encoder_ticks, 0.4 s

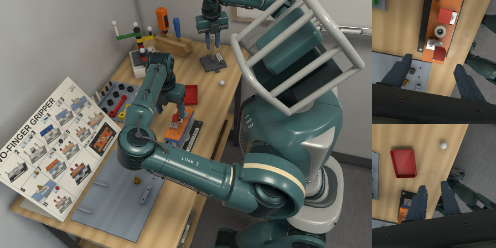R joints 127 75 -98 113 -70 111 -80, 353 -358 256, 1 0 -100, -86 -50 -1, 24. L joints 110 9 -93 90 110 -90 -9, 406 -37 194, 0 1 -100, -100 1 0, 72. Torso joints 315. Base. Camera 37 580 931, 30 -59 -75, -93 -35 -10
3493,2904,933,3330,1250,3316,1143,24,3300,2147,990,3077,3294,1021,1942,72,315,0,0,2048

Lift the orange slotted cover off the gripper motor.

3493,2904,933,3330,1250,3316,1143,24,3297,2067,997,3010,3294,1020,1964,72,315,0,0,2048
